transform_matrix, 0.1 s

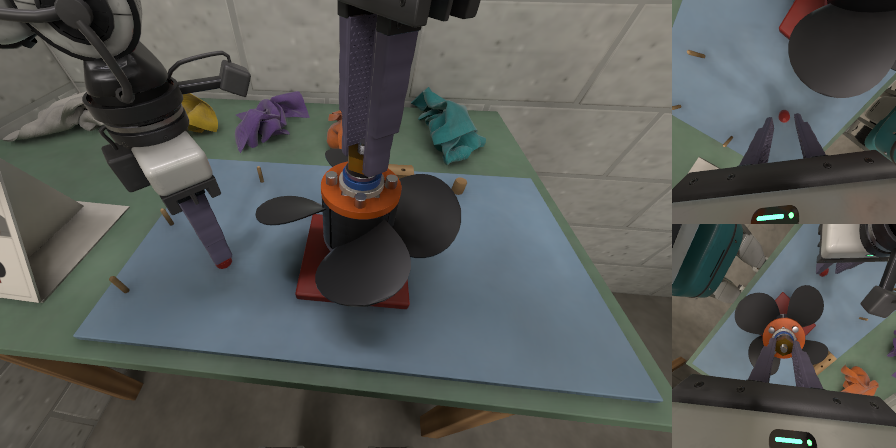R 387 -28 200, 0 0 -100, 87 49 0, 30. L 381 168 61, 0 0 -100, -78 -63 0, 39. Base. Head 0 48. Camera 149 0 355, 67 0 -74, 0 -100 0
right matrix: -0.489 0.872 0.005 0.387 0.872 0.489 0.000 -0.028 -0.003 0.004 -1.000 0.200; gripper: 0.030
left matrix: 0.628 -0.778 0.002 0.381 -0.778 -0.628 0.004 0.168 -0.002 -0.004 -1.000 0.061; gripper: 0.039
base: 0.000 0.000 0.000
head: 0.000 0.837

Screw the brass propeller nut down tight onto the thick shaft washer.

right matrix: -0.216 0.976 0.001 0.386 0.976 0.216 -0.001 -0.029 -0.002 0.000 -1.000 0.200; gripper: 0.042
left matrix: 0.629 -0.778 0.002 0.381 -0.778 -0.629 0.004 0.168 -0.002 -0.004 -1.000 0.061
head: -0.001 0.836
